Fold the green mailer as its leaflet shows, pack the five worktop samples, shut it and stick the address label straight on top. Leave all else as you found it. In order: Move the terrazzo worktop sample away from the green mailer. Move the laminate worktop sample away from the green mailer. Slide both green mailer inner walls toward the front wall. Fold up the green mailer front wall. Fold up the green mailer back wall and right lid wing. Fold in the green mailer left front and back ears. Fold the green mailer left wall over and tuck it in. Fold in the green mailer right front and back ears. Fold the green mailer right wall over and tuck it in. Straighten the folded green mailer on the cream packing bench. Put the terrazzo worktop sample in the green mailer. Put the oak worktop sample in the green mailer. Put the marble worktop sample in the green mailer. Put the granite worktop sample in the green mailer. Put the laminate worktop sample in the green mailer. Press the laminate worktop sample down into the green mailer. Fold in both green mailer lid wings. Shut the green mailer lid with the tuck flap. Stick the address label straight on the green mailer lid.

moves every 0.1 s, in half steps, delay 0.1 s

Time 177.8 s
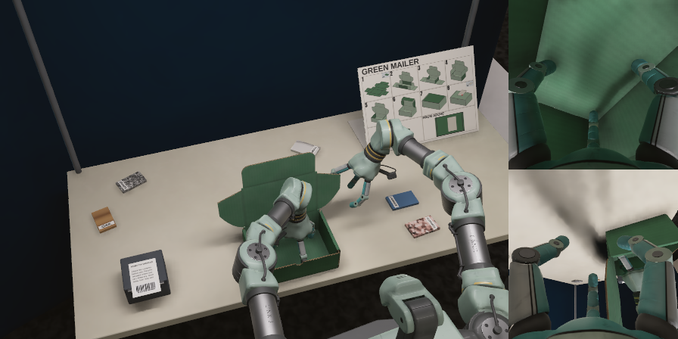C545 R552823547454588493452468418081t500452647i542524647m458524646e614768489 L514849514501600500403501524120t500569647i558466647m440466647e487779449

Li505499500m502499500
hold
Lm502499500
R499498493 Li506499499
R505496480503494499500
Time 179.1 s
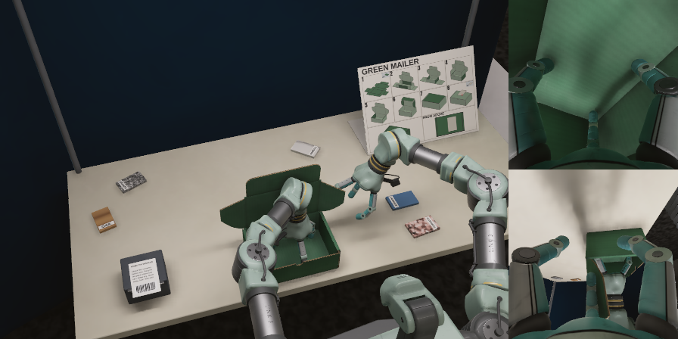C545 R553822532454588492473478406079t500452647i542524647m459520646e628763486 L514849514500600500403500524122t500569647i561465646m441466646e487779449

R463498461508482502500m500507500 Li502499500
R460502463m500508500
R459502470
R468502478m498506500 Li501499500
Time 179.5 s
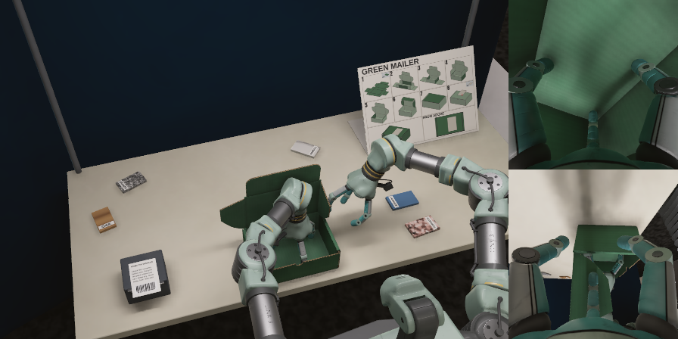C545 R547823526454588492480481404079t500452647i542524647m461525646e628763486 L514849514500600500403500524122t500569647i561465646m441465647e487779449

R479500488m497504500
R489500495m496503501 Li500500501
R498498499m496501501
R525492503
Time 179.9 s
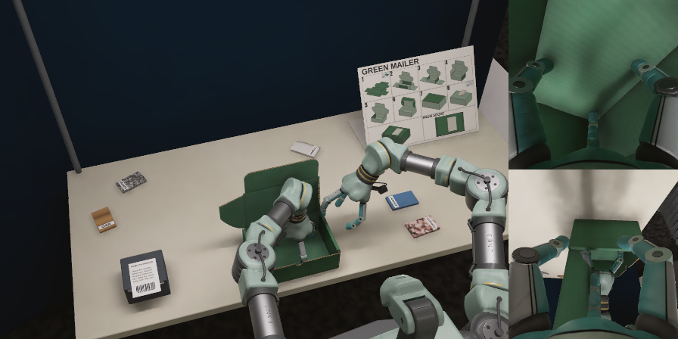C545 R545823525454588492481481404082t500452647i542524647m459528647e626763486 L514849514500600500403500524122t500568647i561465646m441465647e487779449

R557486510m497499500
R592478515m498499500 Li499500500
R607476517m498498499
R601476517m500498499
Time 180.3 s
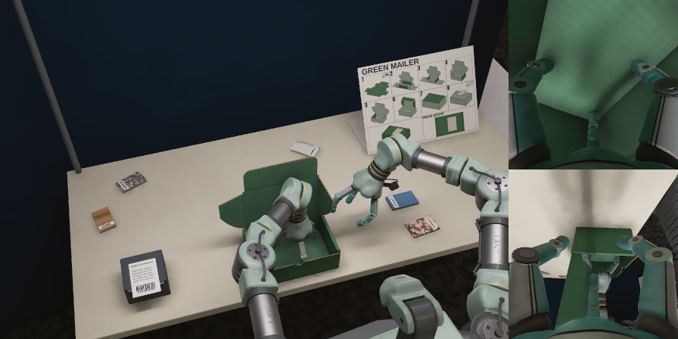C545 R558820528454588492480481404082t500452647i542524647m456526647e636762483 L514849514500600500403500524122t500569647i561465646m440466647e487779449

R580482514m501498499 Li498500501
R548488507m502499500
Li498501501m502499500
hold
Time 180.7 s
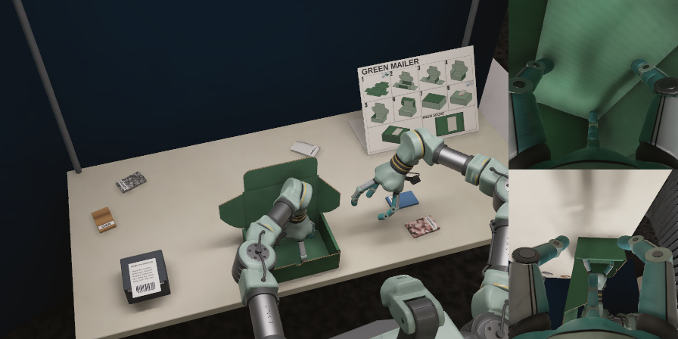C545 R568818529454588492481481404081t500452647i542524647m458524646e642762481 L514849514500600500403500524122t500569647i561465646m440466647e487779449

Li497501501
hold
Lt500500499
Li496501501
hold
R498498499
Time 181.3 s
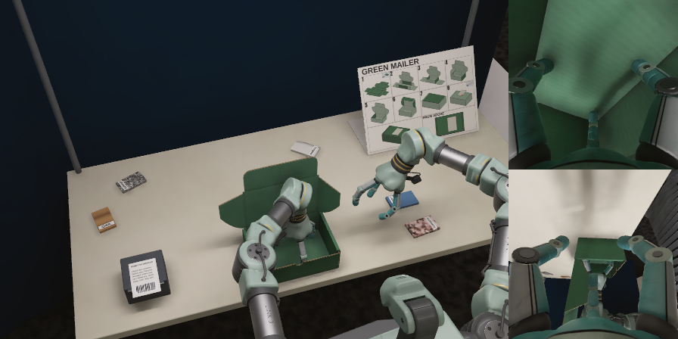C545 R568818529454588492480481404081t500452647i542524647m458524647e642762481 L514849514501600500403501524123t500569646i561465646m440466646e487779449

Lt500500501i496502502m503500501
hold
Li495502502
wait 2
R521504497494512493500t500495499i504503500m496502500 L492490483t500495501i494503501m507502501
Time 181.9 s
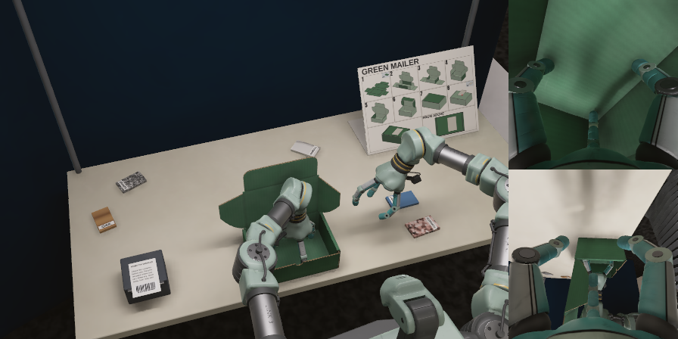C545 R568818530454588492480481404081t500452647i542524647m458524647e642762481 L514849514501600500403501524122t500569646i560465647m440466646e487779449

R549510499490524484500t500492499i507504500m493504500 L484460473t500488500i489506500m511506500
R580518498485540475500 L479416466
R599520496486550469500t500496500e528480482 L479378466i498502500m503503500
R612524493488558465500 L482358472t500499500i501500500m500501500
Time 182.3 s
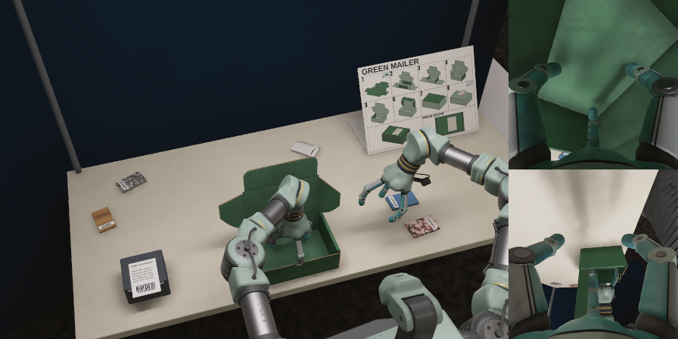C545 R582822530465594494455478413096t500444646i548528647m452528647e646760479 L511835509500600500403500524101t500557646i551470647m449471647e479771447

R617526496488560465500 L482354478t500496501i486509499m515509499
R616528498490562464500 L466358477500502500500t500503500i498501500m502501500
R615530499492562465500 L448368464500504500500t500497500i495503500m506503500
R614528499496562467500e529508485 L426392436500506500500t500500499i505497500m494496500
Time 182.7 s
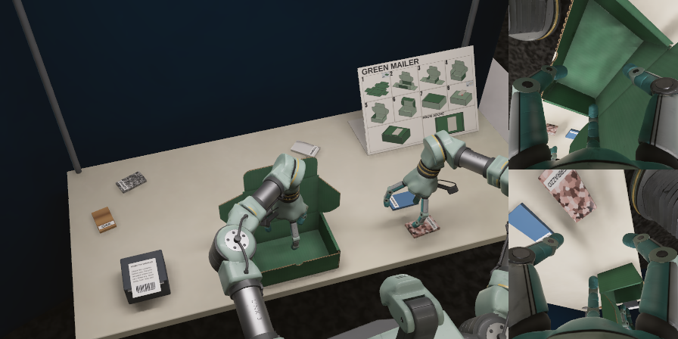C545 R603827530483599498424486437096t500444646i548528647m451528647e653758474 L505812505500600501403500525092t500557647i546474647m455474647e474755442

R608526496498558468500e528516487 L413418408498506499500t500499500
R593520495499550473500e525520490 L408450386498508499500
R572516497501540479500e520520492 L410470373498508499500
R545510499502526486500e511518496 L412488368500510500500
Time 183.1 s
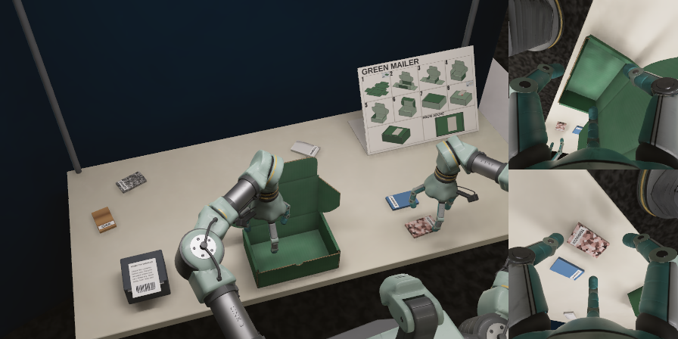C545 R618831530497600500408497460096t500444646i548528647m451528647e658760471 L491803489500600500404500529096t500557647i549472647m451472646e454746428

R521504499e502512501 L413496366500510500500
Re496506503 L414498364500508500500
L411500365498508499500
L407500370498508499500
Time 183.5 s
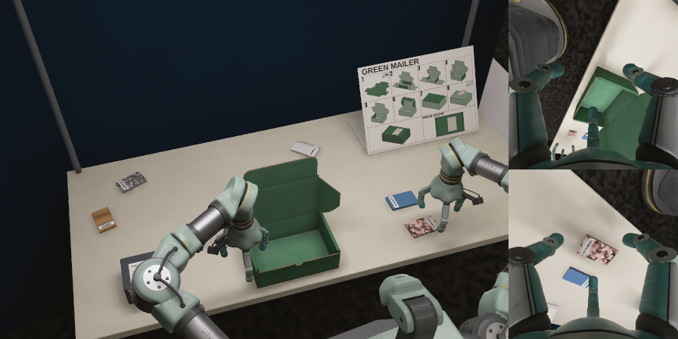C545 R621832530500600500406500465096t500444646i548528647m451528647e659762471 L476803466500600501406500534097t500557647i549472647m451472646e435746408

L398500379497510501500
L383500396497510501500
L369500416497510501500
L357500443498510499500
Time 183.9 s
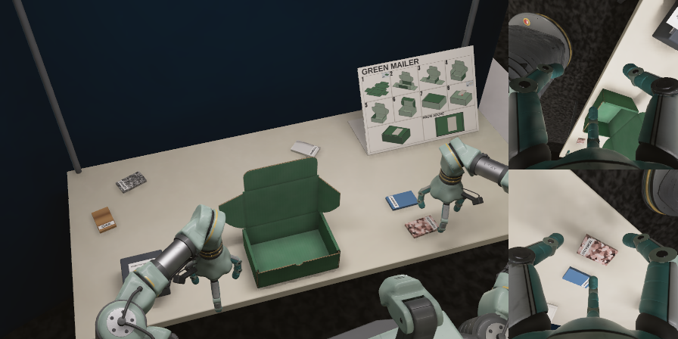C545 R621832530500600500406500465096t500444646i548528647m451528647e659762471 L457803448500600501408500540097t500557647i549472647m451472646e423749385

L350500466500510500500
L345500486499508502500
L342500496499508502500
L343498501499508502500
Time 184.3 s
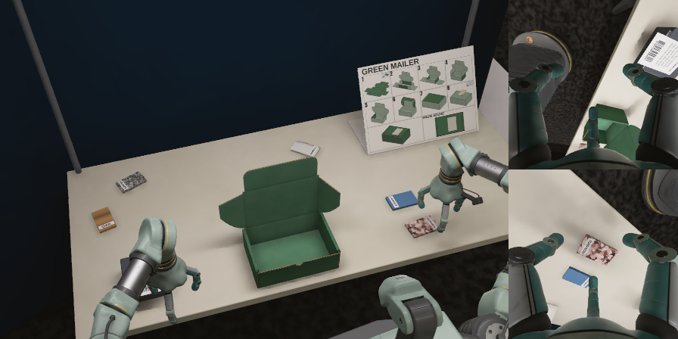C545 R620832530500600500406500465096t500444646i548528647m451528647e659762471 L431804444501600500410501544097t500557647i549472647m451472646e420752374

L342500502499510502500
L343508501501510503500
L346522498501508503500
L357548494501508503500
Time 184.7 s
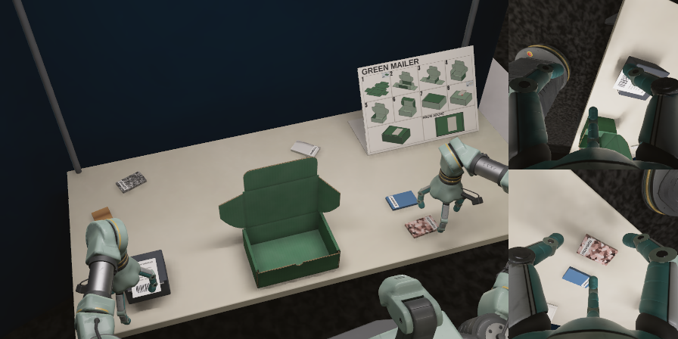C545 R620832530500600500406500465096t500444646i548528647m451528647e659762471 L404805444502600500413501549097t500557647i549472647m451472646e419753376

L375574489501508503500
L402602482
L426618478501504503500
L450610479501504503500
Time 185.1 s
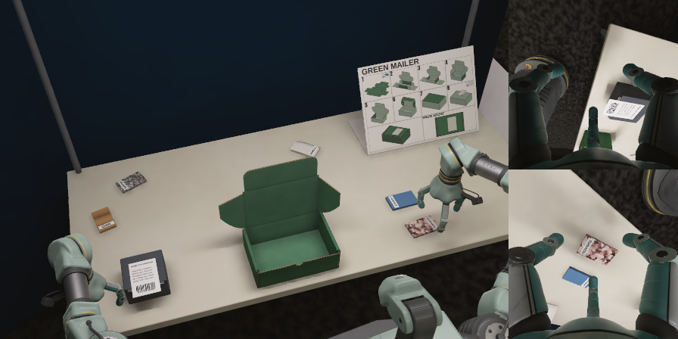C545 R620832530500600500406500465096t500444646i548528647m451528647e659762471 L385821442502600500415501552097t500557647i549472647m451472646e418761380

L467588482
L483550490
L494522495
hold
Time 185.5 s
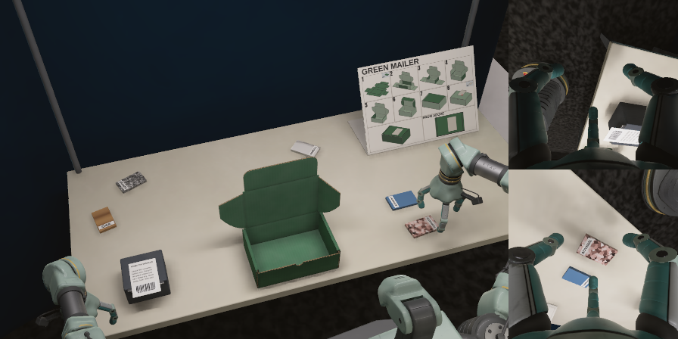C545 R620832530500600500406500465096t500444646i548528647m451528647e659762471 L380833440501600500416501554097t500557647i549472647m451472646e417767380

hold
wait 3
R504498497 L504496500
hold
hold
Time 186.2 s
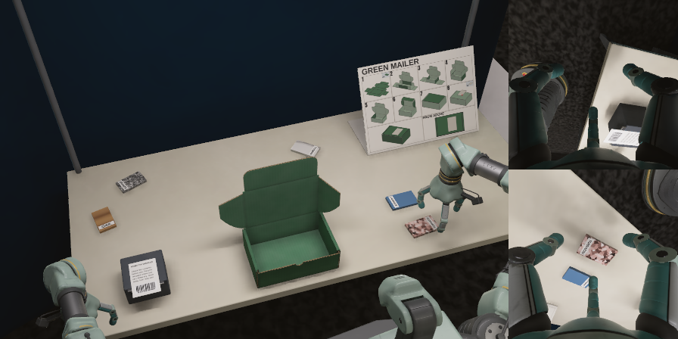C545 R621832530500600500406500465096t500444646i548528647m451528647e659762471 L380833440501600500415500553097t500557647i549472647m451472646e417768379

hold
hold
R490514506
R479532517
R471550524500498500500
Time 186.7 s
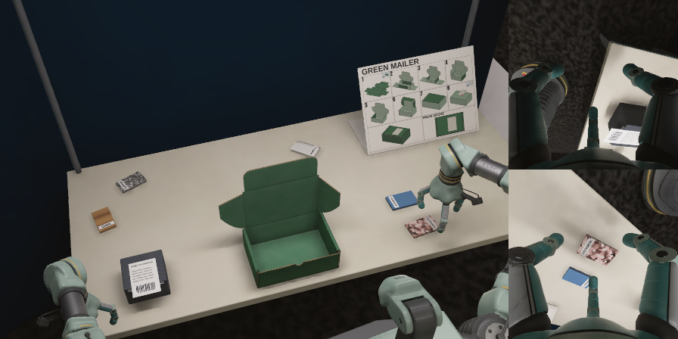C545 R619834531500600500406500465096t500444646i548528647m451528647e658763473 L381832440501600500415500553097t500557647i549472647m451472646e417767379

R469558527
R475556519
R486550511
R494544504
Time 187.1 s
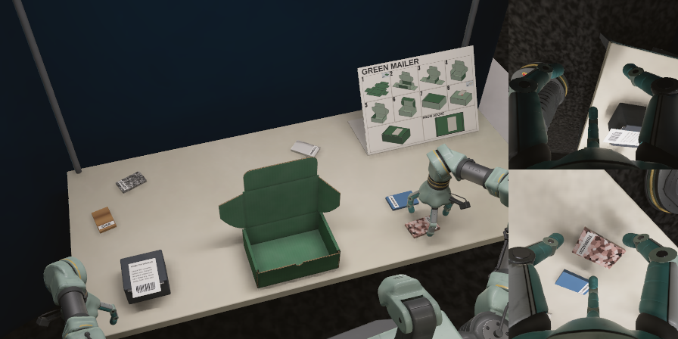C545 R615844535501600500407500464096t500444646i548528647m451528647e652768477 L380833440501600500416500553097t500557647i549472647m451472646e417767379

R500536500
R501524498
hold
hold
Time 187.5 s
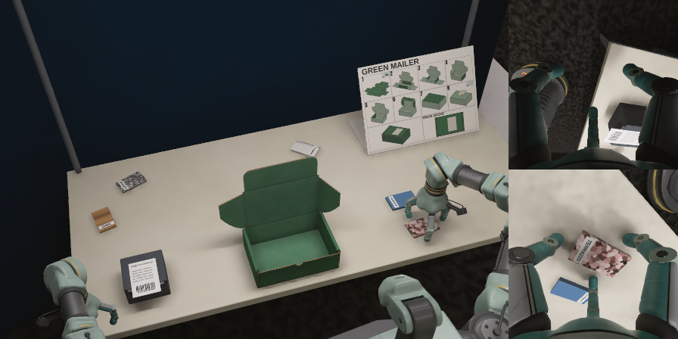C545 R615849535500600500407500464096t500444646i549528647m451528647e651770478 L381833440501600500415500553097t500557647i549472647m451472646e417767379

R501498498
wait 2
Rt500510500i493496500m507496500
Rt500513500i489494500m510494500
Rt500512500m510494500
Rt500511500i489494500m510494500
